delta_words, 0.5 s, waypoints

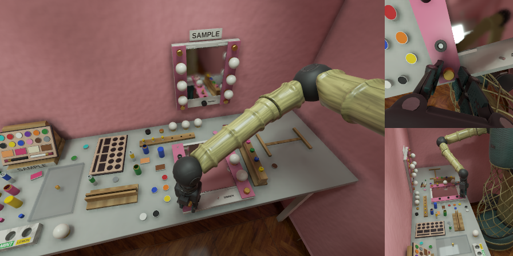R -15 688 269, 0 100 0, 94 0 -34, 36. Camera 1541, 0 72 70, 100 0 0

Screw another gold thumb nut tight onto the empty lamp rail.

R right 0 ccw 61
